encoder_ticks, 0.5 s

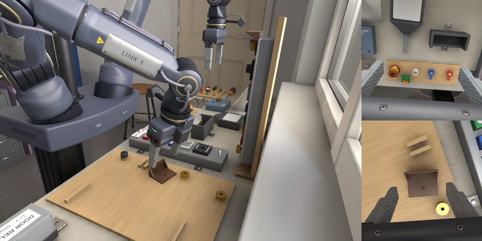R joints 18 53 34 89 -42 71 -129, 469 -151 824, -26 7 -96, 28 96 0, 70. L joints -10 19 -8 92 -19 71 10, 461 244 1003, 0 0 -100, 0 -100 0, 110. Torso joints 472. Base. Camera 721 -601 1149, -38 83 -40, 90 43 3
2247,2647,2437,3056,1572,2853,585,70,1932,2263,1962,3100,1835,2854,2156,110,472,0,0,2048

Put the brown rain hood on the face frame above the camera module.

2249,2662,2425,3071,1558,2822,597,70,1932,2263,1962,3100,1835,2854,2156,110,472,0,0,2048
